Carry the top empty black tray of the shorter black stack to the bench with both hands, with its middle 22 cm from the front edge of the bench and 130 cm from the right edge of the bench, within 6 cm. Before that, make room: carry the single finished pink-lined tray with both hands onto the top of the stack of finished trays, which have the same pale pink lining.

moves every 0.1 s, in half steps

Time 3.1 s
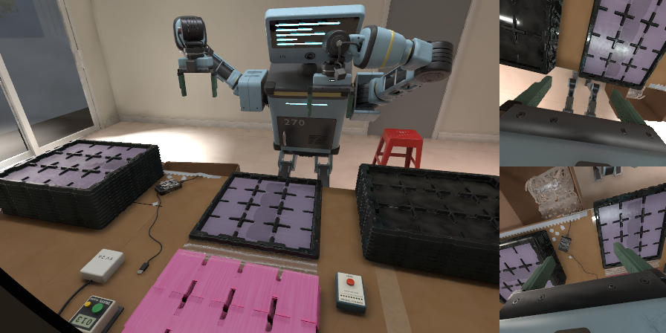C527 R449550496500600500597500474110e434513570 L560562465500600500403500525110e635524466

hold
R498500500
R493502503498498500500
R481508510496494501500
R470514516496490499500e486520525
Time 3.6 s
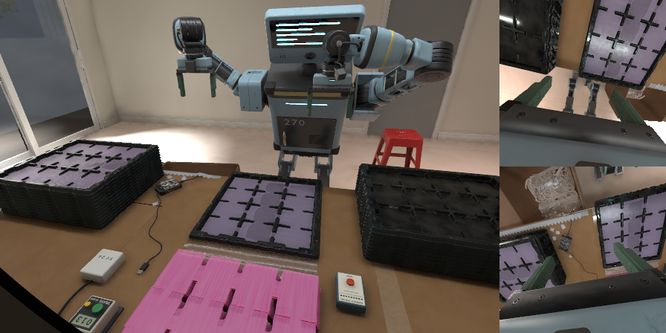C527 R448550497500600498597500476110e432515571 L560562465500600500403500525110e635524466

R459520520494488499500e484526534
R453528523492484500500e477540541
R450538526490476500500e474552544
R452548523490472500500e471562542
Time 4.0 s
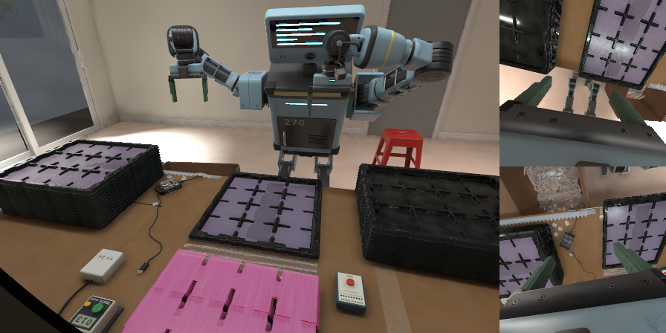C527 R438556502501600492599498489110e428523580 L560563465500600500403500525110e636524466

R457556520490466500500e471572538
R466566513488460500500e471582532
R478572502486454501500e472592524
R492574491486450503500e473598509
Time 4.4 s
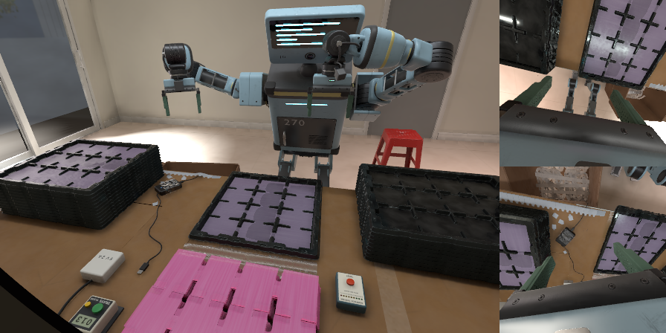C527 R430570505505598483598498518110e421541587 L560562465500600500403500525110e636524466

R508574480485444505500e478594494
R524570467483440505500e483592483
R538562456481438508500e486590470 Le498500500
R550554450480438510500e491582455
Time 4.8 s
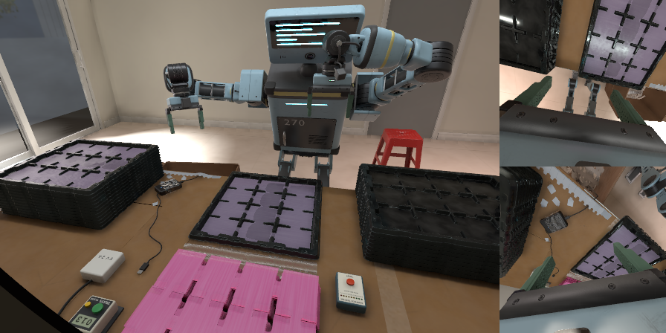C527 R434586498510596474581507558110e417562583 L560562465500600500403500525110e635524466

R561540446478438512500e496572446
R567532446480440512500e499562443
R568520448480444514500e501548443
R562512454480450514500e504538446
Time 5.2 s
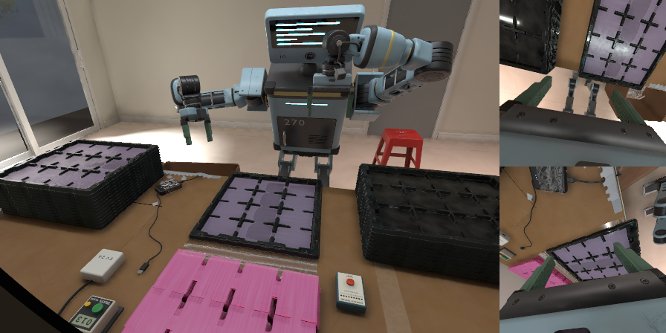C527 R448593487515593466546524585110e417576571 L560562465500600500403500525110e635524466

R558506462482458514500e507530450
R547502471486466511500e505520462
R537500479489476508500e505512471
R522500486493486505500e503508483
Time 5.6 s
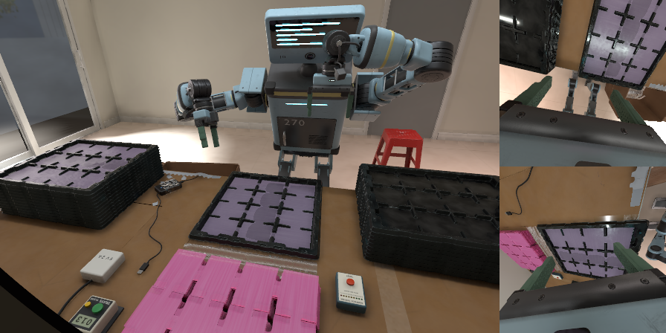C527 R458594480516590460520536591110e418581562 L560562465500600500403500525110e635524466

R509500494
R502500500500498500500
R500500500
hold
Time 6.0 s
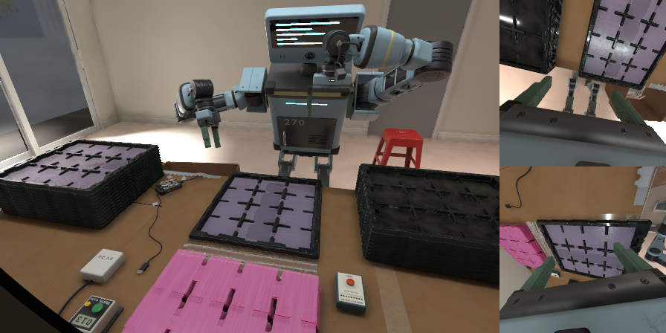C527 R459594479517590460517538591110e418581561 L560562465500600500403500525110e636524466

hold
Le497514493
Le492534481
Le487544476
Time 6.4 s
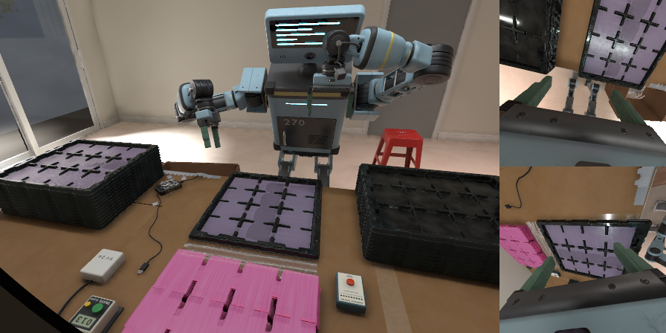C527 R459594479517590460517538591110e418581561 L560562465500600500403500525110e635527464

Le485546476
Le481550477
L498500502e480548479
R500502498500498500460 L492506501500500500460e474544482
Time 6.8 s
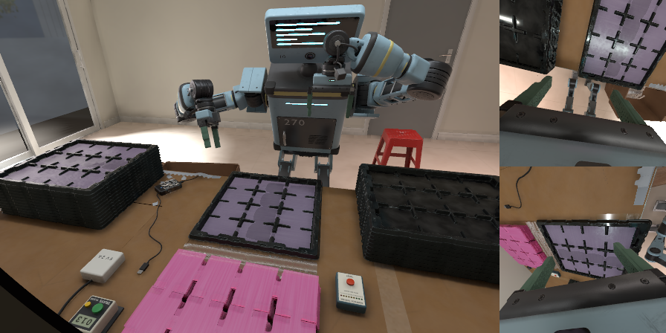C527 R459594479517590460517538591110e418581561 L560562465500600500403500525110e631538459

R500510490499492504460 L477522506498500500460
R500520480500482510460 L458540512498500500460
R500526469501470516469 L438558518496502501469
R501532461500462520500 L428570520494502501500
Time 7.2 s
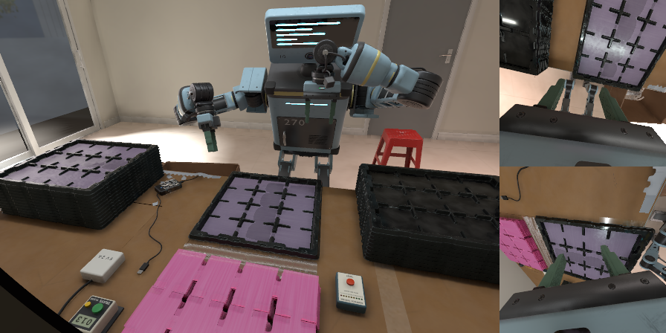C527 R459598475516591462502538592058e419584556 L552570467499600498403500525059e623543457

R500532459501458524500 L428572520492500501500
R499528462501456524500 L435566521493500503500
R501524463501454524500 L441564519493502503500
R500526465499454527500 L443562519493502503500
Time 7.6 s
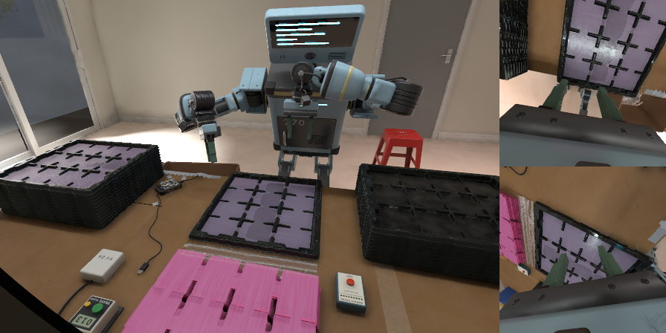C527 R459604466511594467466534587056e423588546 L537585471498600493403500525056e610549456

R500526465499454527500 L445560519493502503500
R500526465501456524500 L449560520493502503500
R500526465501456524500 L449562522493502503500
R498528466499456525500 L450564524492500501500e449522512
